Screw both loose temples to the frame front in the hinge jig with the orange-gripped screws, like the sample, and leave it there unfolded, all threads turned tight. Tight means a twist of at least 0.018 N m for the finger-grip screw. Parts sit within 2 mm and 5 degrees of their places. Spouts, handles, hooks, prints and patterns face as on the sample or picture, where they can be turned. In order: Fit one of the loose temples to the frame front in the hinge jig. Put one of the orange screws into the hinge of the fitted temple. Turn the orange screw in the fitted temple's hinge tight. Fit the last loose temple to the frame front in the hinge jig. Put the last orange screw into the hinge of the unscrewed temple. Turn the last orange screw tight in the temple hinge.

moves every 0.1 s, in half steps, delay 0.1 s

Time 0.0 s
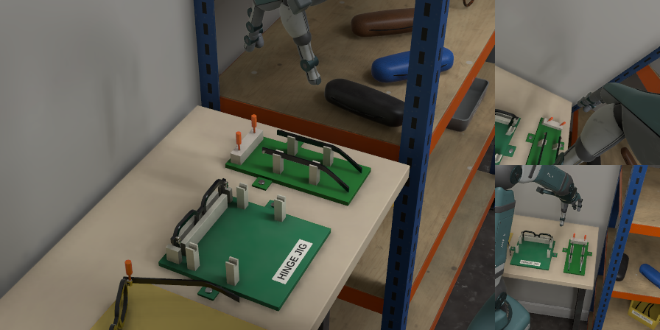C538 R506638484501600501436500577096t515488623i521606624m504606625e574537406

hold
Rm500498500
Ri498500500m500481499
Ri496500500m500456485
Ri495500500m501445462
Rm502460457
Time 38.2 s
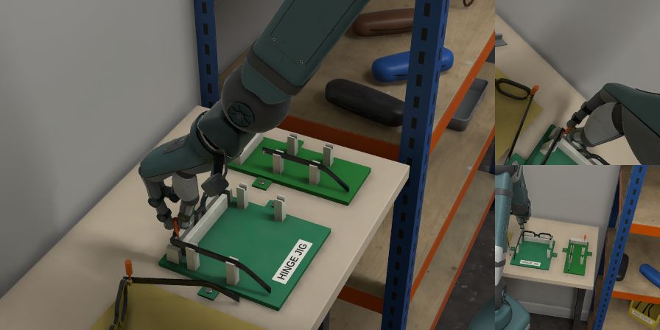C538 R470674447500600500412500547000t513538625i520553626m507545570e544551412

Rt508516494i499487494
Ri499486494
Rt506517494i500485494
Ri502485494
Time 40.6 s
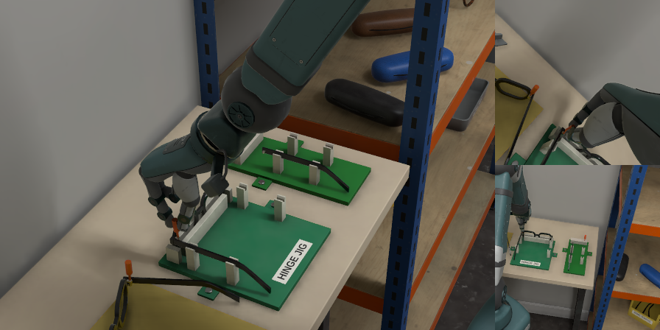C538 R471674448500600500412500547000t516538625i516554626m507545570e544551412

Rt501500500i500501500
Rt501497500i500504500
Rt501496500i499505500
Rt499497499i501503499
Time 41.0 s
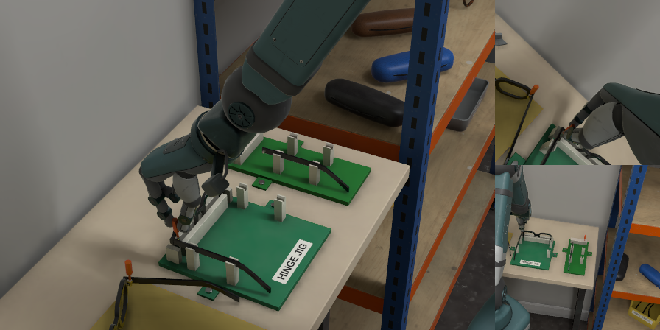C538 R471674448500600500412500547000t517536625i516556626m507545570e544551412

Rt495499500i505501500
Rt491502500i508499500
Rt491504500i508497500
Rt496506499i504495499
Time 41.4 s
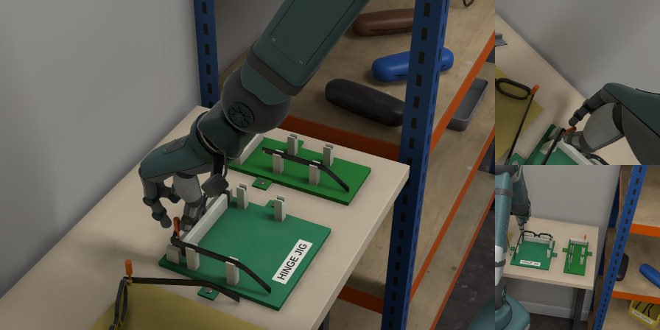C538 R470674447500600500412500547002t510534625i522558626m507545570e544551412

Rt504510498i499490498
Rt510514497i496486496
Rt511514497i496486496
Rt512510498i496491497
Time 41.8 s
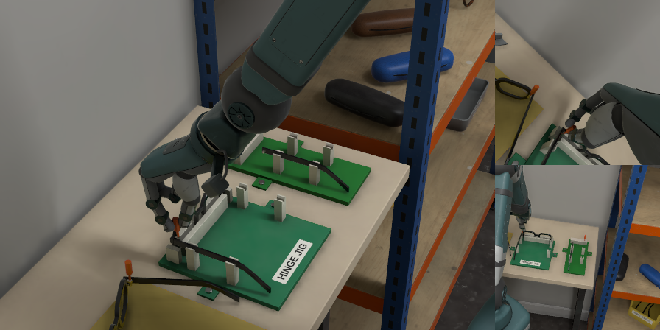C538 R471674448500600500412500547000t510540624i524551625m507545570e544551412

Ri496490496
Rt511512496
Rt510514495i498488495
Rt509515494i499487494
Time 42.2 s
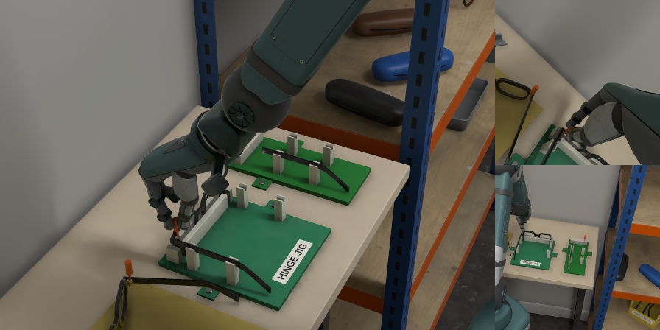C538 R470674447500600500412500547000t513538625i520553626m507545570e544551412

Rt508516494i499486494
Rt508517494i500485494
Rt507518493
hold
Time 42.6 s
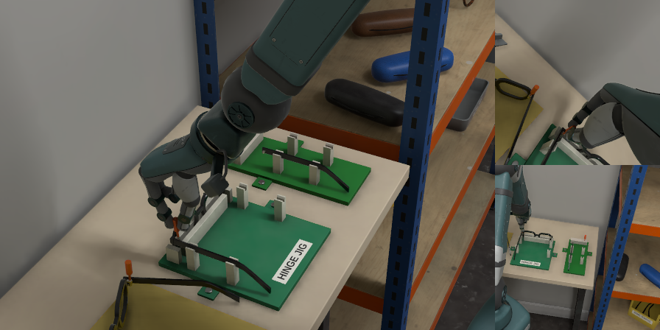C538 R470674447500600500412500547000t514537625i518554626m507545570e544551412

Rt503499500i498503500
Rt503496500i497505500
hold
Rt498498499i503503499
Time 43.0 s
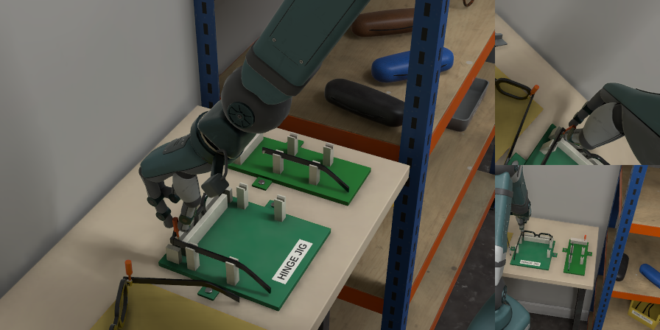C538 R470674447500600500412500547001t516535625i516558626m507545570e544551412

Rt492501500i507500500
Rt490503500i509497500
Rt494505500i506496500
Rt501508499i501492499
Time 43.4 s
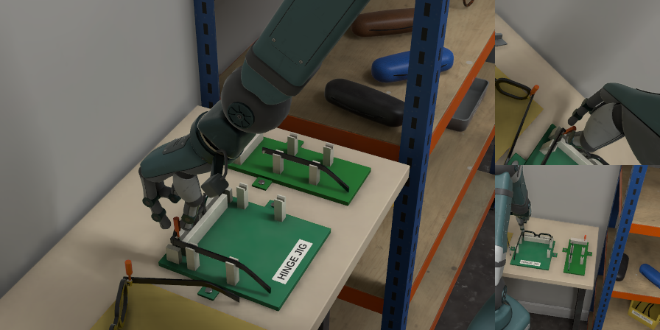C538 R470674447500600500412500547002t510535625i523558626m507545570e544551412

Rt508512497i496488496
Rt511515496i495485495
Rt512510498i496490497
hold
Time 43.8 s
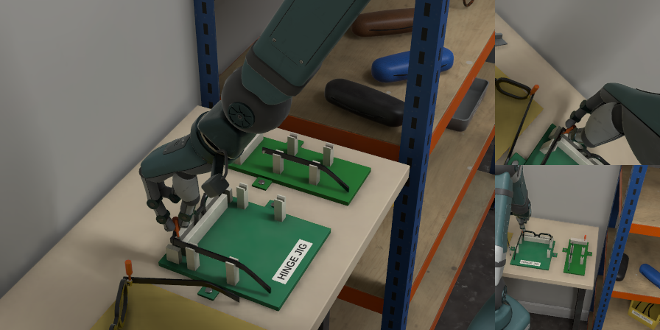C538 R471674447500600500412500547000t510540624i522552626m507545570e544551412

Rt512511497i498490496
Rt511513495i499489495
Rt510515494i498487494
Rt509516494
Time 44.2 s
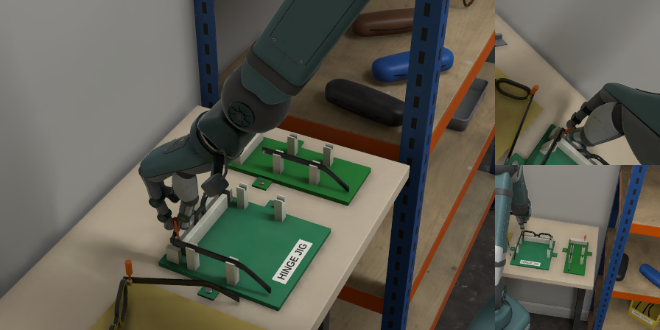C538 R470674447500600500412500547000t512538625i521553626m507545570e544551412

Ri499486494
hold
Rt505518493
Rt500500499i500502500
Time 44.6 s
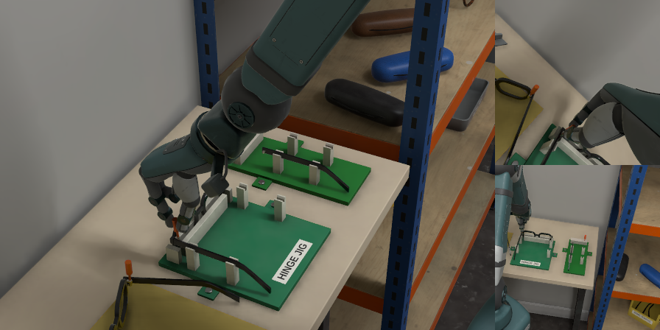C538 R471674448500600500412500547000t517537625i516554626m507545570e544551412

Rt500497499i499505500
Rt500496500
Rt498498500i502503500
Rt494500500i506501500
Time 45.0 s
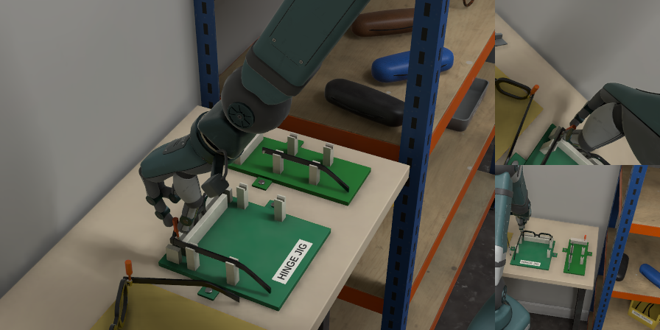C538 R470674447500600500412500547003t517534625i516558626m507545570e544551412

Rt490503500i508498500
Rt491504500i508496500
Rt497506499i503494499
Rt506511498i498490497
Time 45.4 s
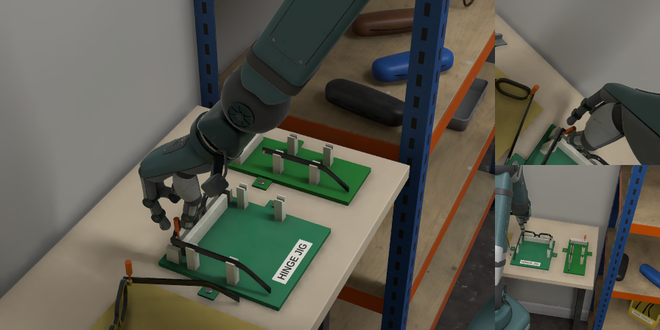C538 R470674447500600500412500547000t507536625i525556626m507545570e544551412

Rt511514497i495485496
Rt513510498i496490497
hold
Rt511511497i497490496
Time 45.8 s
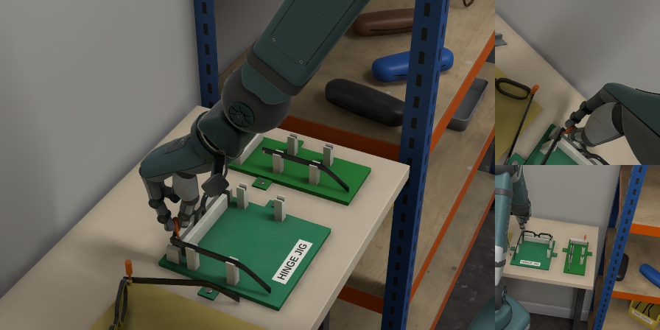C538 R470674447500600500412500547000t511539625i522552626m507545570e544551412

Rt511512496i498489495
R500502500t510514495i498488495
Rt510515494i498487494
Ri498486494
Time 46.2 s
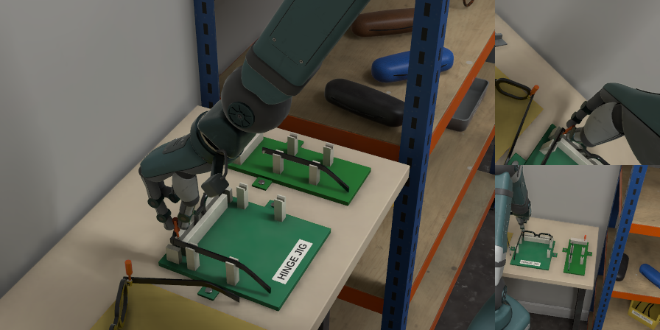C538 R470674447500600500412500547000t512539625i521553626m507545570e544551412

Rt510517494
Rt508518493
Rt501501499i500501500
Rt501498499i500504500
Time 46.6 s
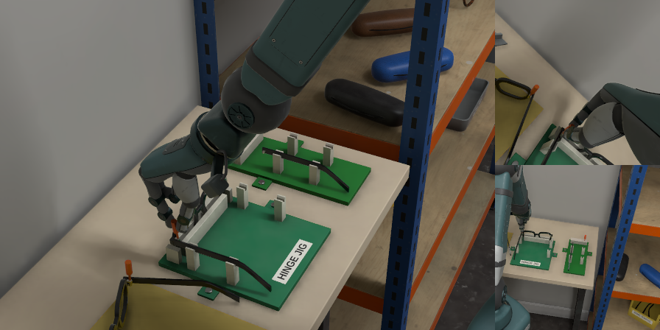C538 R471674448500600500412500547000t517538625i516554626m507545570e544551412

Rt501496500i500505500
Rt499497500
Rt495499500i504502500
Rt491501500i507499500
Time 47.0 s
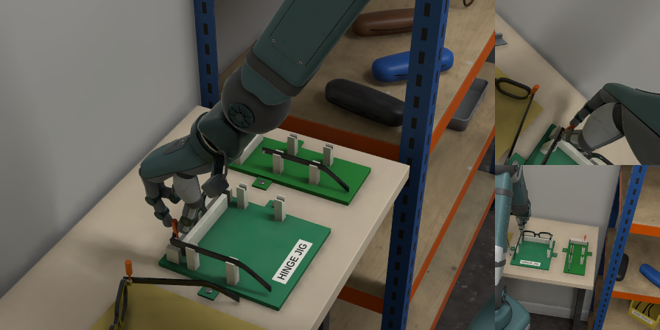C538 R470674447500600500412500547003t517534625i516559626m507545570e544551412

Rt490504500i508497500
Rt495505500i505495500
Rt503509499i500492498
Rt509513497i496487496
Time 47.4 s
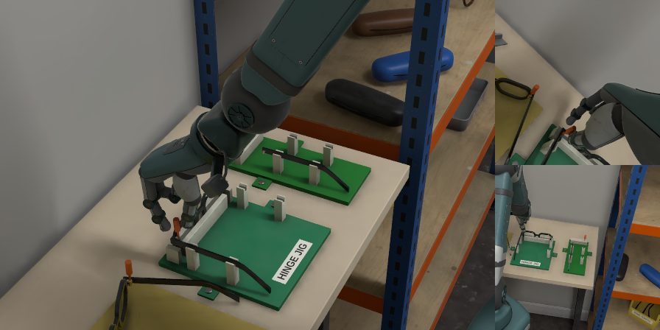C538 R470674447500600500412500547000t507538625i525555626m507545570e544551412

Rt511514496i495485495
Rt512510498i496490497
Rt512510497
Rt511512496
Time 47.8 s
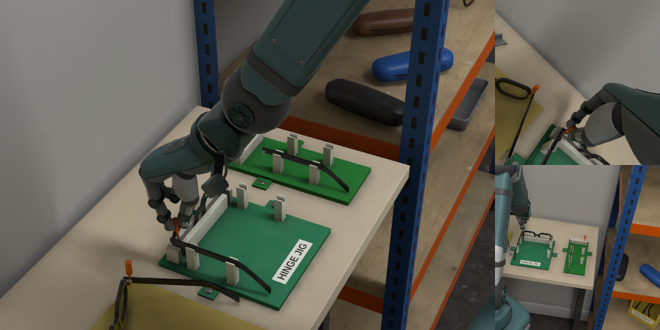C538 R470674447500600500412500547000t512539625i520553626m507545570e544551412

Rt509514495i499488495
Rt508515494i499487494
Rt508516494i500486494
Rt507517493i500485494
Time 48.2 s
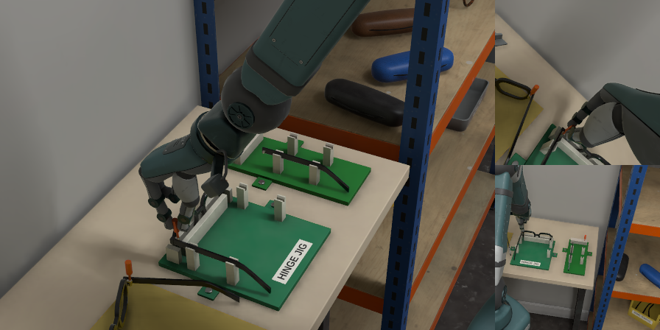C538 R470674447500600500412500547000t515537625i518554626m507545570e544551412

hold
hold
Rt501499500i500502500
Rt501496500i500505500
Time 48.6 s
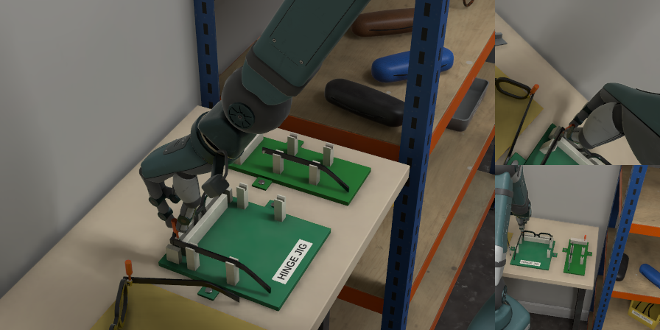C538 R471674448500600500412500547000t517538625i516554626m507545570e544551412

Rt500496500
Rt497498500i502503500
Rt493500500i506500500
Rt490503500i508498500
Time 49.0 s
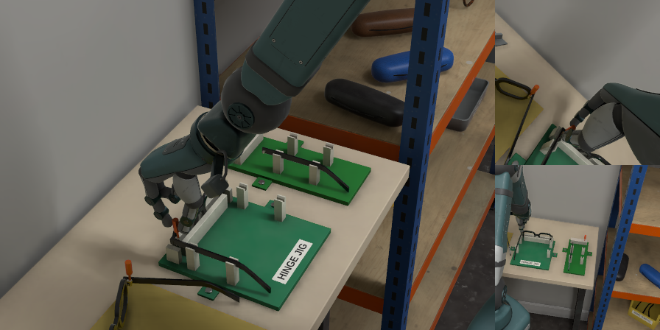C538 R470674447500600500412500547003t516533625i517559626m507545570e544551412

Rt493505500i507496500
Rt499508499i502493499
Rt507512498i497488497
Rt511514496i495485495
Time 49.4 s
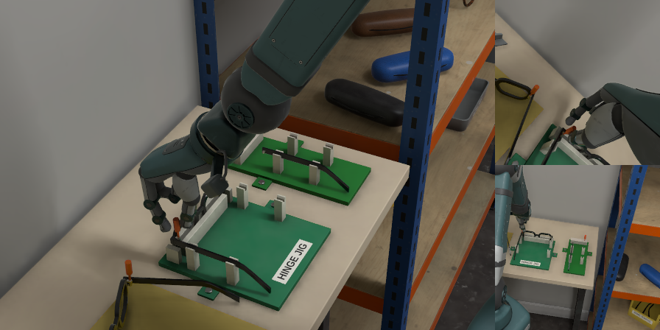C538 R470674447500600500412500547000t508539625i524553625m507545570e544551412

Rt512510498i496490497
Rt512510497
Ri498490496
Rt510513495i498488495
